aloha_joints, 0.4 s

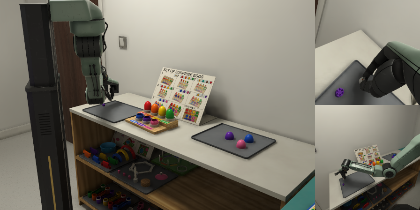R joints -85 36 71 -27 -75 41, 219 720 824, 6 7 -100, 72 69 9, 0, tips 19 42 149, 22 68 150, 8 53 80, -14 49 71. Torso joints 566. Camera 45 -1455 1468, 21 93 -31, 97 -23 -1
[-1.488, 0.631, 1.246, -0.475, -1.305, 0.712, 0.00, 0.019, 0.042, 0.149, 0.022, 0.068, 0.150, 0.008, 0.053, 0.080, -0.014, 0.049, 0.071, 0.566]

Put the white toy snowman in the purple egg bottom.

[-1.403, 0.431, 1.638, -0.410, -1.450, 0.555, 0.00, 0.020, 0.054, 0.145, 0.024, 0.056, 0.146, 0.008, 0.054, 0.076, -0.014, 0.051, 0.068, 0.566]
